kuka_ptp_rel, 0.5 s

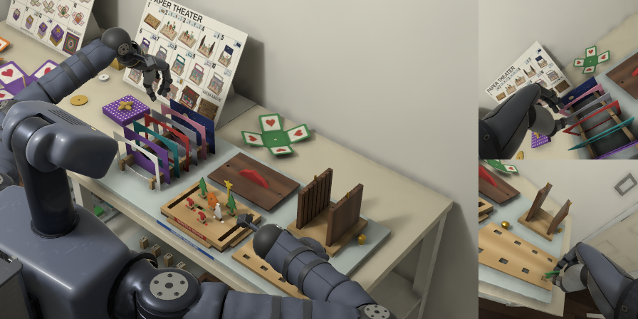R joints 87 67 -102 134 37 -77 91, 467 -256 887, 6 -1 -100, 97 -23 6, 0, tips 15 37 125, 16 57 126, 6 43 74, -10 40 66, -21 40 59. L joints 79 45 -58 69 66 -73 12, 702 341 1011, 0 0 -100, -99 12 0, 16, tips 15 -31 124, 23 -63 125, 6 -62 125, -10 -40 66, -21 -39 59. Torso joints 646. Base. Camera -488 -757 2066, 64 45 -62, 57 -82 -1

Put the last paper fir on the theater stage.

R: PTP_REL {A1 5.50, A2 -0.05, A3 -0.10, A4 1.00, A5 5.44, A6 -1.64, A7 -1.17}
R: SET_thumb({thumb_x 0.9, thumb_y 8.6, thumb_z -2.9})
R: SET_index({index_x 1.2, index_y -8.7, index_z -3.3})
R: SET_middle({middle_x 1.0, middle_y 0.0, middle_z -2.6})
R: SET_ring({ring_x 0.0, ring_y 0.0, ring_z -1.7})
R: SET_little({little_x -0.3, little_y 0.0, little_z -2.0})
L: PTP_REL {A1 0.14, A2 -0.01, A3 0.03, A4 -0.06, A5 0.06, A6 -0.13, A7 -0.06}
L: GRIP(15.9)
SET_torso({t1 -1.4})
